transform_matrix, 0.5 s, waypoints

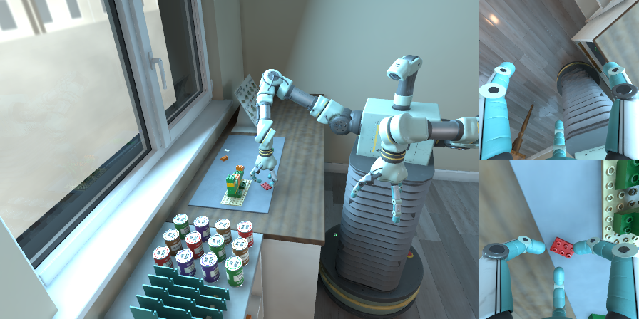R 299 -485 47, 0 0 -100, -54 -84 0, 47, tips 0 -32 133, 27 16 132, -27 16 132. L 510 -16 240, 0 0 -100, 0 -100 0, 142, tips 0 82 147, 71 -41 147, -71 -41 147. Base. Camera 1325 -52 841, -75 -41 -51, -44 89 -7
right matrix: 0.840 -0.543 -0.002 0.299 -0.543 -0.840 0.005 -0.485 -0.004 -0.003 -1.000 0.047; gripper: 0.047; thumb: 0.000 -0.032 0.133; index: 0.027 0.016 0.132; middle: -0.027 0.016 0.132
left matrix: 1.000 0.000 -0.002 0.510 0.000 -1.000 0.002 -0.016 -0.002 -0.002 -1.000 0.240; gripper: 0.142; thumb: 0.000 0.082 0.147; index: 0.071 -0.041 0.147; middle: -0.071 -0.041 0.147
base: 0.000 0.000 0.000

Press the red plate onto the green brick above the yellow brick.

right matrix: 0.856 -0.517 0.002 0.289 -0.517 -0.856 0.004 -0.487 0.000 -0.005 -1.000 0.021; gripper: 0.048; thumb: 0.000 -0.033 0.134; middle: -0.028 0.016 0.132
left matrix: 1.000 0.000 -0.001 0.510 0.000 -1.000 0.001 -0.016 -0.001 -0.001 -1.000 0.240
base: 0.001 0.000 0.000
